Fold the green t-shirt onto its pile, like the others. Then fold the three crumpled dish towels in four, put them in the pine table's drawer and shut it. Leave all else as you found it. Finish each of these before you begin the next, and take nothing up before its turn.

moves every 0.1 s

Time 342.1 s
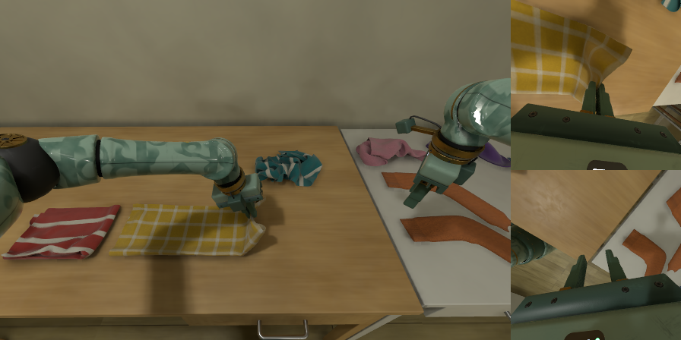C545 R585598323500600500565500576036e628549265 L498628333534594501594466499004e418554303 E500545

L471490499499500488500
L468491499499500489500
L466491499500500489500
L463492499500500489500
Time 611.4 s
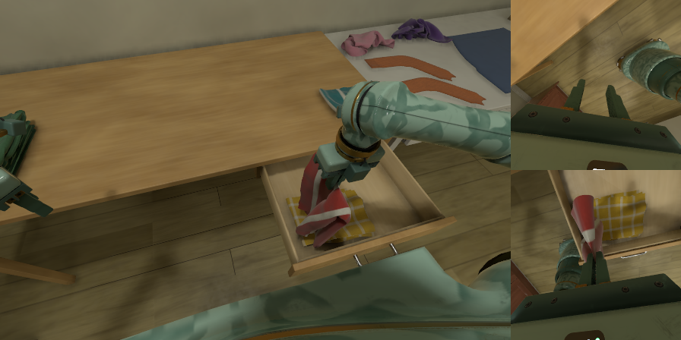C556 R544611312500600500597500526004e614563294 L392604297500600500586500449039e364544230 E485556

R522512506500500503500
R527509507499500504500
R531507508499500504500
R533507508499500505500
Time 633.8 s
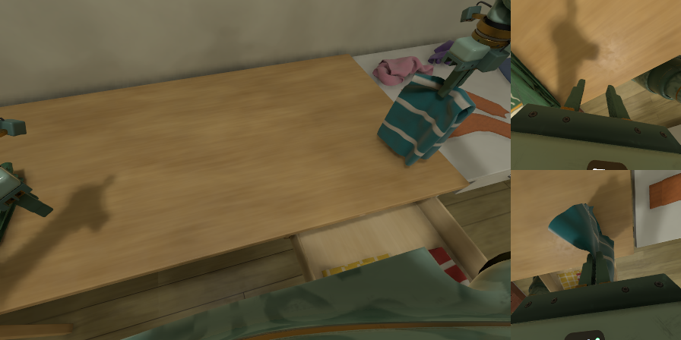C556 R616588363501600500597499525004e620547292 L392604297500600500586500449039e364544230 E485556

R498491493
R499497497500500501500
hold
hold
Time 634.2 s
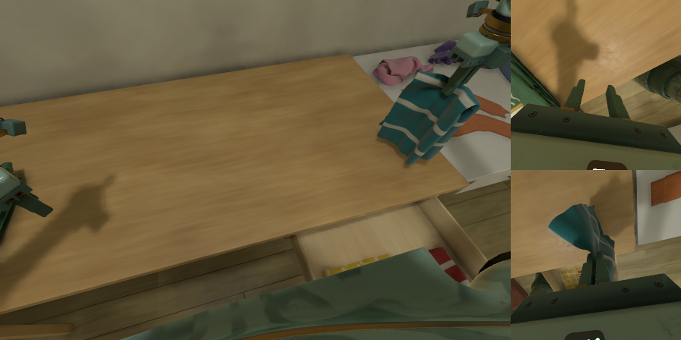C556 R615586361500600500597500525004e621546291 L392604297500600500586500449039e364544230 E485556

hold
R500499500
hold
hold
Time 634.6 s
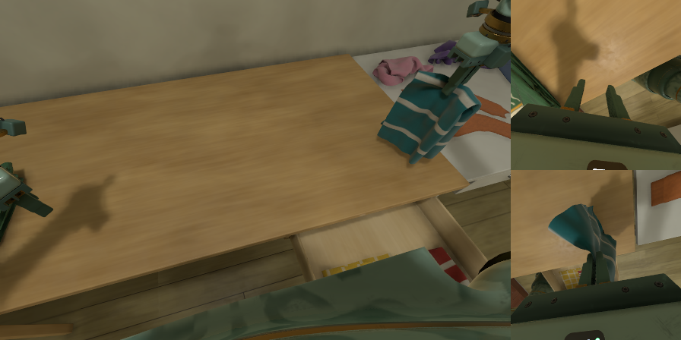C556 R615585362500600500597500525004e621546291 L392604297500600500586500449039e364544230 E485556

hold
hold
hold
hold
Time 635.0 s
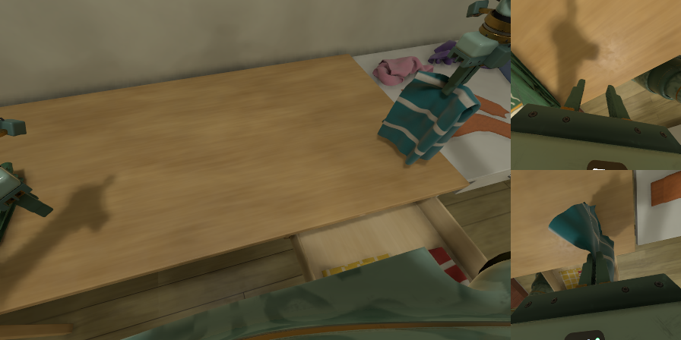C556 R615585362500600500597500525004e621546291 L392604297500600500586500449039e364544230 E485556

hold
hold
hold
hold
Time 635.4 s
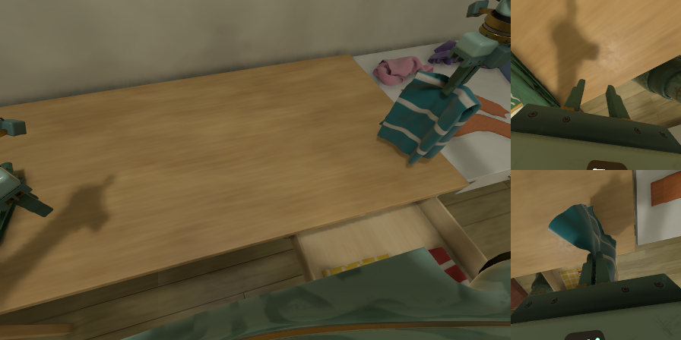C556 R615585362500600500597500525004e621546291 L392604297500600500586500449039e364544230 E485556

hold
hold
hold
hold
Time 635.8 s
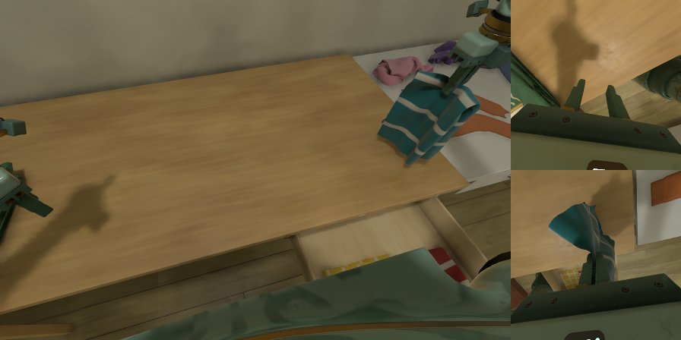C556 R615585362500600500597500525004e621546291 L392604297500600500586500449039e364544230 E485556

hold
hold
hold
hold
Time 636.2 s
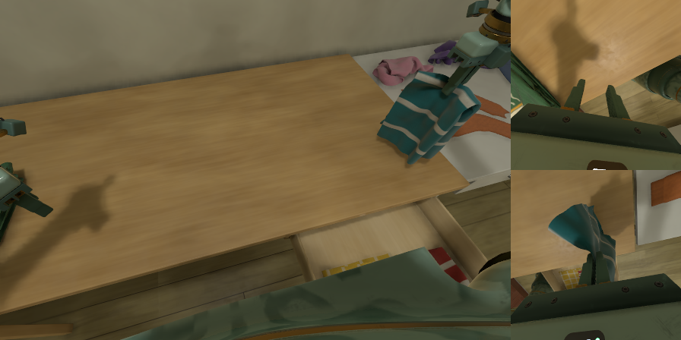C556 R615585362500600500597500525004e621546291 L392604297500600500586500449039e364544230 E485556

hold
hold
hold
hold
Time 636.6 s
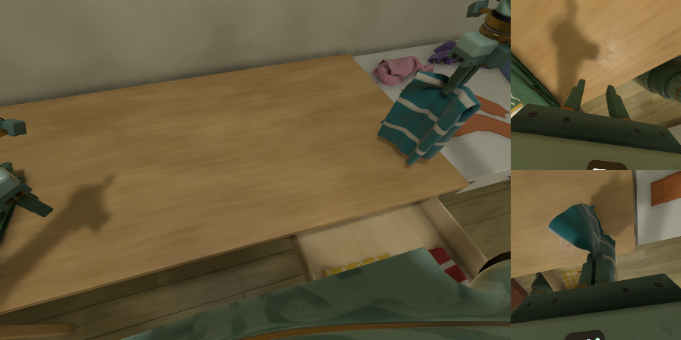C556 R615585362500600500597500525004e621546291 L392604297500600500586500449039e364544230 E485556

B499500500
B492500500
B480499500
B467499500
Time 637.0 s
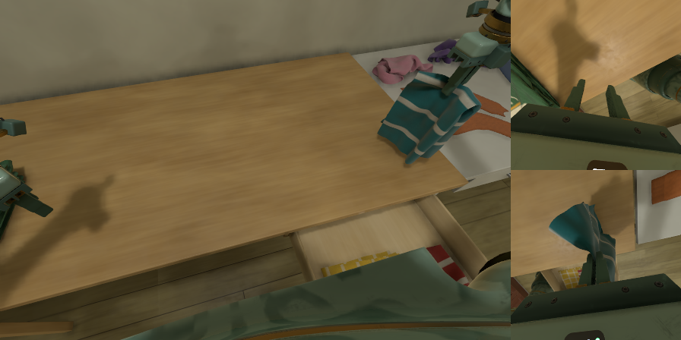C557 R615586361500600500597500525004e622546290 L392604296500600500586500449039e365544228 E485556

B455499500
B446499499
B440498499
B437498500
